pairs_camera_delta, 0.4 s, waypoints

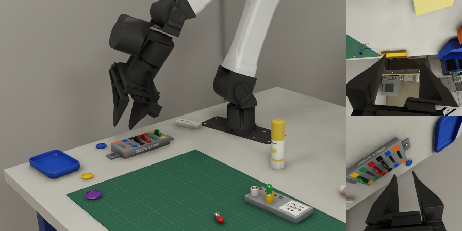R -104 15 1221, -49 71 51, -82 -18 -54, 35. L 427 118 679, -55 83 0, 27 18 -95, 75. Camera 1296, -5 -94 -35

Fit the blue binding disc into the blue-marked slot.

R: position x=-16 y=+2 z=+5 rotation rx=-23.2 ry=+4.3 rz=-1.3 grip=-1 | L: position x=+0 y=+0 z=+0
